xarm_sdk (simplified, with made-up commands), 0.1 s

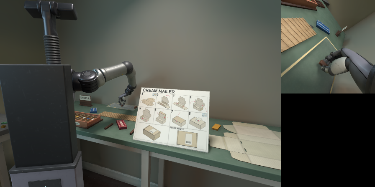R 517 -347 52, -1 -1 -100, 50 87 -1, 8, tips 13 29 104, 20 49 105, 5 49 105, -8 34 49. Base. Camera -751 -329 411, 97 -14 -20, -14 -99 1
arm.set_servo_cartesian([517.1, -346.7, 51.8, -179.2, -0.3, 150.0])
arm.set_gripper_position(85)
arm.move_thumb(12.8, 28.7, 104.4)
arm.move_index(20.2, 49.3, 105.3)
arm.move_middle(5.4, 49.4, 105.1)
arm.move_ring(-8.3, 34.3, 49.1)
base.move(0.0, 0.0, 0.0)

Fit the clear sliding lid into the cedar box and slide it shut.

arm.set_servo_cartesian([517.4, -346.3, 87.9, -179.2, -0.4, 150.0])
arm.set_gripper_position(0)
arm.move_thumb(13.7, 40.3, 100.5)
arm.move_index(19.3, 44.8, 103.8)
arm.move_middle(5.0, 44.4, 102.8)
arm.move_ring(-8.3, 35.1, 47.7)
base.move(-0.1, 0.1, 0.0)
